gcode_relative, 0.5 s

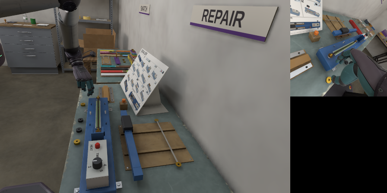R 430 246 96, 1 0 -100, 46 -89 1, 44, tips 15 16 125, 23 73 125, 6 77 125, -10 40 66, -21 39 60. Base. Camera 497 -621 511, 25 86 -45, 97 -24 8

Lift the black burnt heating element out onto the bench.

G91 G1 X26.8 Y-11.4 Z17.1 A-0.2 B-0.3 C21.2 S28.7
M100 (thumb) 0.0 6.1 -0.4
M100 (index) 0.0 -1.9 -0.4
M100 (middle) -0.3 -6.1 -0.4
M100 (little) -0.1 0.1 -0.9
